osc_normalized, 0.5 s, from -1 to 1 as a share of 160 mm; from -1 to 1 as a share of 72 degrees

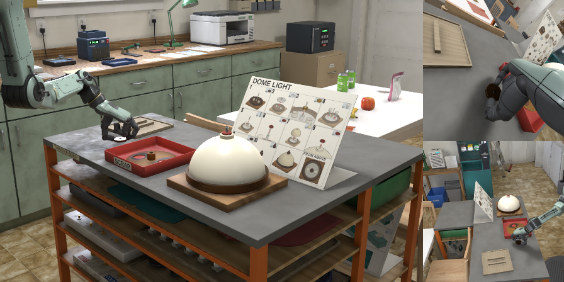R 415 319 24, 0 0 -100, 96 -27 0, 24, tips 22 26 129, 23 85 130, 8 52 77, -13 50 69. Base. Camera 148 -1456 606, 32 90 -31, 94 -33 -1

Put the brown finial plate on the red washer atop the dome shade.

[0.254, -0.511, 0.395, 0.000, 0.000, 0.000, 0.82, 0.000, 0.000, 0.000, 0.000, 0.000, 0.000, 0.000, 0.007, -0.006, 0.000, 0.006, -0.003, 0.000, 0.000, 0.000]
